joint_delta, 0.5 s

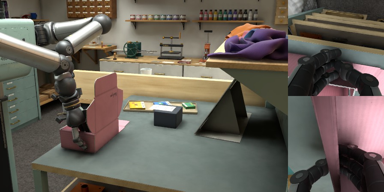R joints 101 28 -119 99 -57 -10 63, 605 -134 885, 31 3 -95, -11 99 0, 4, tips 0 -12 144, 23 9 144, 0 10 146, -23 9 146. L joints 103 18 -111 124 -67 -16 111, 439 29 910, 26 -10 -96, -12 98 -13, 0, tips 0 5 142, 23 0 144, 0 -8 147, -23 1 143. Torso joints 735. Base. Camera 1223 -973 1352, -40 88 -26, 91 41 0

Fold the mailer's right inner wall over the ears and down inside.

R500500500500500501500496t500518492i500485492m500491497r500486494 L501512501484506510467501t500496497i500499500m500508497r500499500 B500500500
